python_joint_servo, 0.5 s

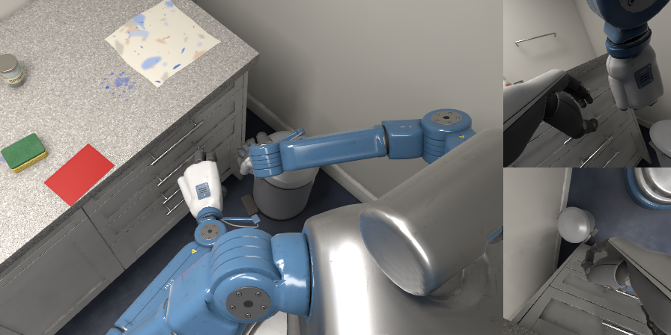R joints 58 2 -100 92 -158 79 76, 650 225 773, 88 34 -32, -24 -24 -94, 0, tips 47 111 134, 41 156 173, 7 57 91, -14 53 83, -31 53 77. L joints -32 44 -17 131 -48 -47 97, 508 331 787, 60 -5 -80, -77 -31 -56, 42, tips 22 -35 177, 33 -98 178, 9 -98 178, -14 -57 94, -31 -55 85. Torso joints 406. Camera -135 283 2102, 45 -4 -89, -2 -100 4
right.servo_j([1.015, 0.036, -1.752, 1.611, -2.764, 1.376, 1.328])
right.gripper.move(0.000)
right.move_thumb(0.047, 0.111, 0.134)
right.move_index(0.041, 0.156, 0.173)
right.move_middle(0.007, 0.057, 0.091)
right.move_ring(-0.014, 0.053, 0.083)
right.move_little(-0.031, 0.053, 0.077)
left.servo_j([-0.565, 0.768, -0.292, 2.278, -0.843, -0.817, 1.688])
left.gripper.move(0.042)
left.move_thumb(0.022, -0.035, 0.177)
left.move_index(0.033, -0.098, 0.178)
left.move_middle(0.009, -0.098, 0.178)
left.move_ring(-0.014, -0.057, 0.094)
left.move_little(-0.031, -0.055, 0.085)
torso.move(0.406)

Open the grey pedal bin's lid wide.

right.servo_j([1.019, 0.036, -1.749, 1.616, -2.759, 1.380, 1.326])
right.move_thumb(0.046, 0.111, 0.134)
left.servo_j([-0.568, 0.772, -0.286, 2.287, -0.832, -0.819, 1.681])
left.move_middle(0.009, -0.099, 0.178)
left.move_ring(-0.015, -0.057, 0.094)
left.move_little(-0.030, -0.056, 0.084)
torso.move(0.353)
